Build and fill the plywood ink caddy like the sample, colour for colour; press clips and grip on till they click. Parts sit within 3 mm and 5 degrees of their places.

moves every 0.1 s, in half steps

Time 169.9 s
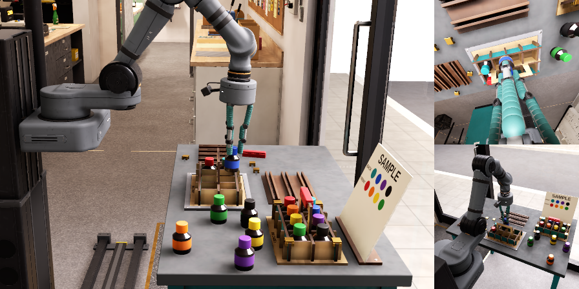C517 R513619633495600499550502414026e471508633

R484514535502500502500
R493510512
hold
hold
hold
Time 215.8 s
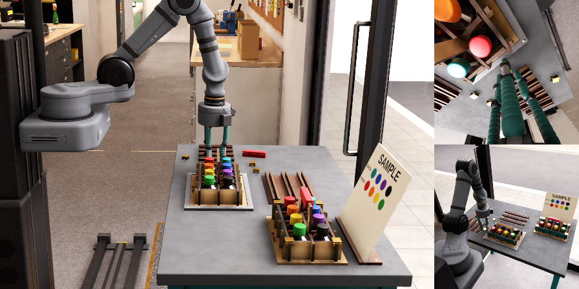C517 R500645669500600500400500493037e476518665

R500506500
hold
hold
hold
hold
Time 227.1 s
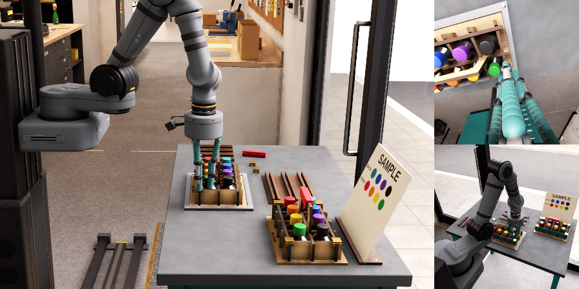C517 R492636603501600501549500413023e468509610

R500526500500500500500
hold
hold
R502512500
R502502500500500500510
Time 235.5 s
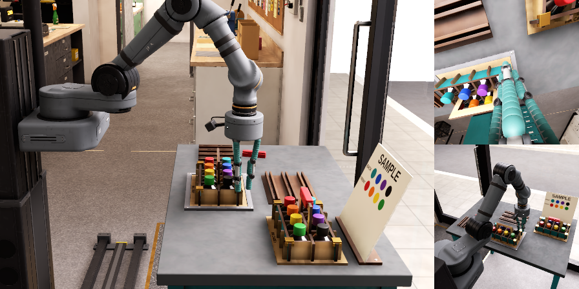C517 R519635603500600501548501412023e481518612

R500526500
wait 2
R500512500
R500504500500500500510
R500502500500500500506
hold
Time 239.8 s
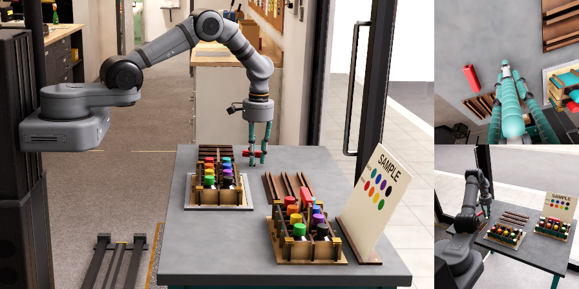C517 R535646687500600500542500409025e492536668

hold
hold
hold
hold
R496472494500498500500
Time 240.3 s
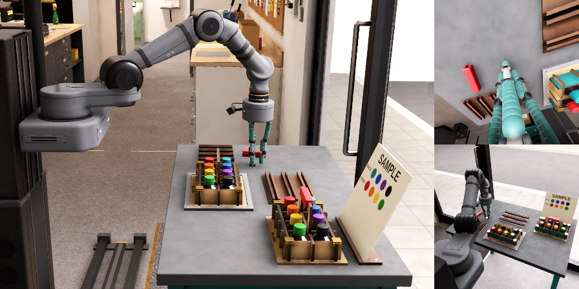C517 R535646687500600500542500409023e492536668

R491444482
R473436447500496500500
R452446413500494500500
R443456395500492502500
R443466393500492504500e459442436
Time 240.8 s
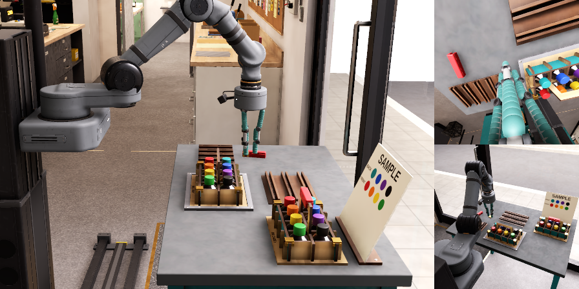C517 R527632670501600501547500411023e483520656

R453486409500494502500
R463502436498494502500
R480512465
R493512486
R500508498
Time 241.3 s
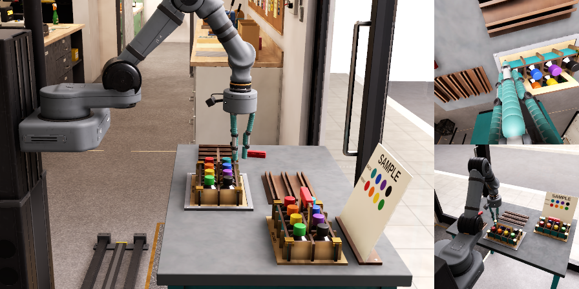C517 R519632655500600500550500413023e479515648

hold
hold
hold
hold
R498504500502502500500
R498510502
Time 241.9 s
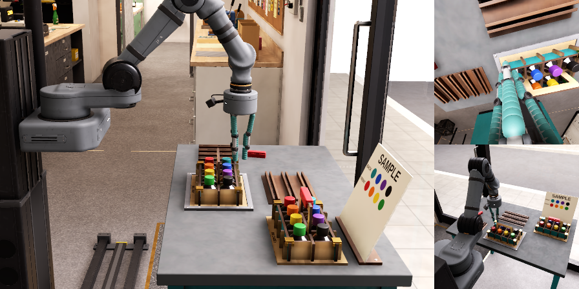C517 R519632655500600500550500413023e480515648

R500512500
R500512500
R500514500
R500516500500500498500
R500520500
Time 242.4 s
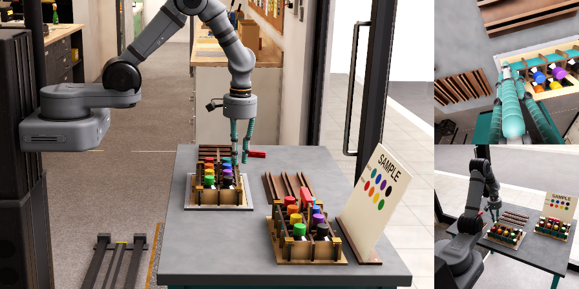C517 R519635655500600501549501413023e481516648

R500526500
R500526500
hold
hold
R500512500
R500502500500500500510
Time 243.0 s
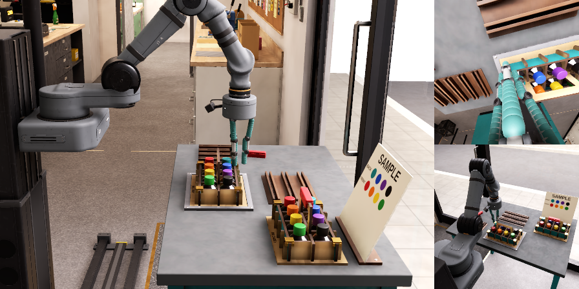C517 R519636655501600501549500413023e482517648

R500500500500500500506
hold
hold
hold
hold
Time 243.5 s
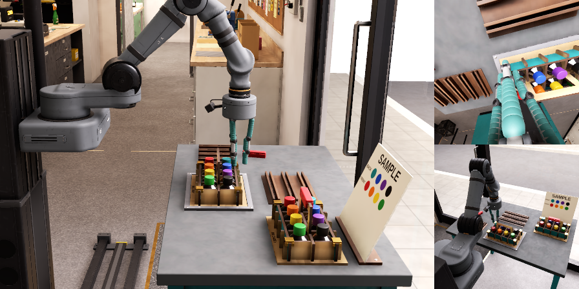C517 R519636655501600501549500413029e481516648

R502472500
R502444504500502500500
R507434522500510500500
R514444547500518502505
R528482578500528502500
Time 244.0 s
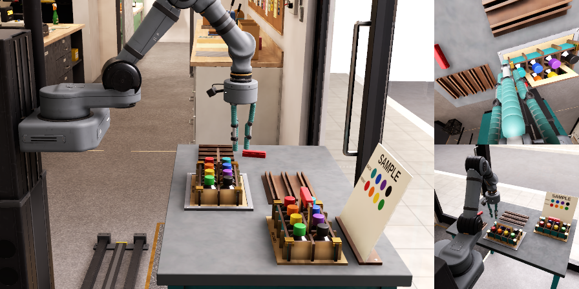C517 R520623660501600501543501410030e475512649

R535522602498538502507
R536544612498544500500
R538544612500544500504
R538542612500544498500
R536542610500544498503
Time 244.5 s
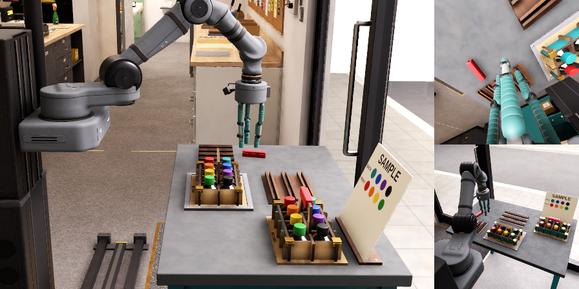C517 R528631686499600500510500401041e485526670

R533540602500540498500
R529534590502534498500
R523524563502524498500
R514514537502514498500
R509506516
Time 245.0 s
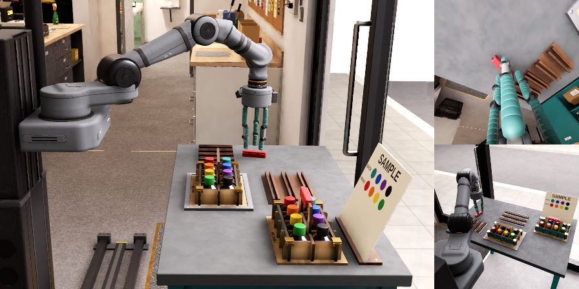C517 R536639709499600500480500402043e489542683

R504502504500502498500
hold
hold
hold
R500514500
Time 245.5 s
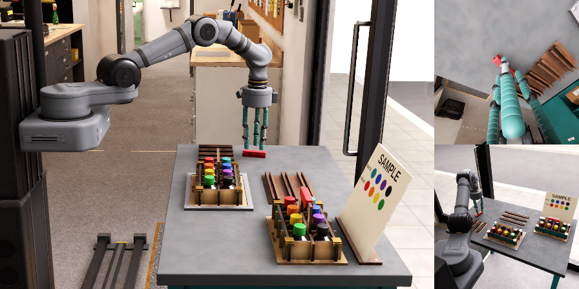C517 R536640709500600500479500402043e489542683

R498528500500502500500
R498534500
R500528502502502500460
R500518500502500500460
R500506498500500500460
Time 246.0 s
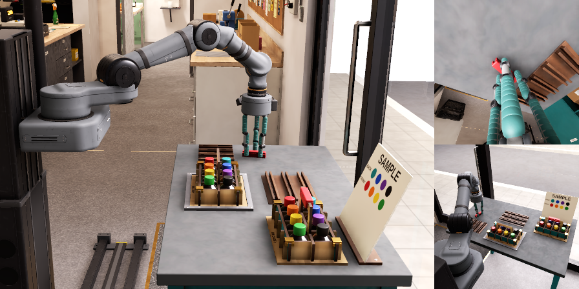C517 R536646709500600500478500403036e490546684

R500500500500500498464
hold
hold
hold
hold
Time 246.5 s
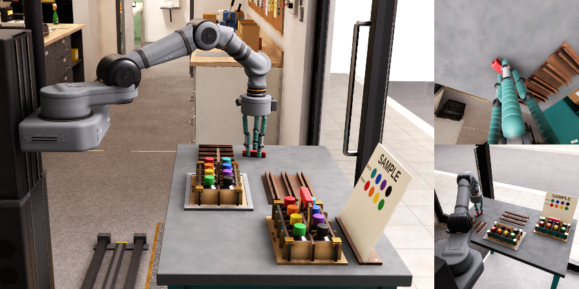C517 R536647709500600501478501403028e490545684

hold
R500476496
R497452488500506500500
R482442459500520502500
R468444428500534502500
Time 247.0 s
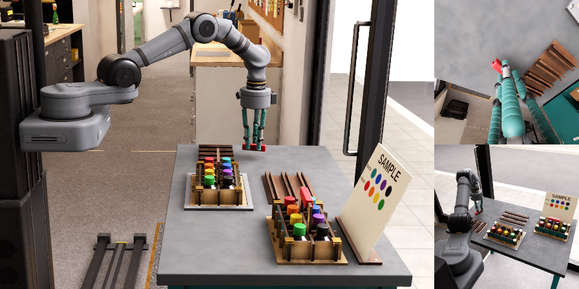C517 R534639706501600501471501404027e488537681

R459452408500544502500
R455460400498548502500
R455466398498550502500
R455466400498550502500
R455464400498550502500
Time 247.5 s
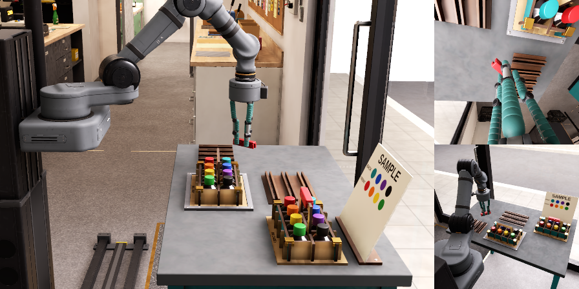C517 R523628680501600501434502425027e478518665

R455464398498550502500
R457466400500550502500
R457466400500550504500
R457466398498550504500
R457470398498550502500
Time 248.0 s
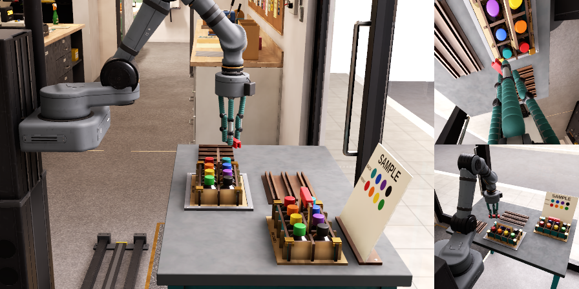C517 R512618653501600501407501463027e466507649

R455476400498548502500
R457484404498546502500
R468498424498536502500
R481510451500524502500
R491514476498512502500
